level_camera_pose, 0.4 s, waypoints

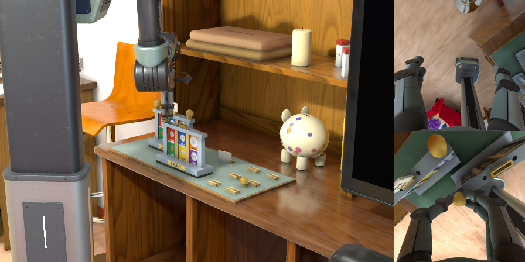R -101 568 2064, 0 100 0, 14 0 -99, 19, tips 0 -20 145, 12 16 146, -12 17 146. L -498 457 2286, 0 100 0, 100 0 -7, 126, tips 0 75 145, 12 -74 147, -12 -74 147. Base. Camera 741, 0 29 96, 100 0 0
R475642766500600500514500401019t500500500i500500500m500500500 L375614821500600500600500493126t500500500i500500500m500500500 B500500500

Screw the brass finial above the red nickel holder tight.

R475642766500600500512500401026t500498500i500504500m500503500
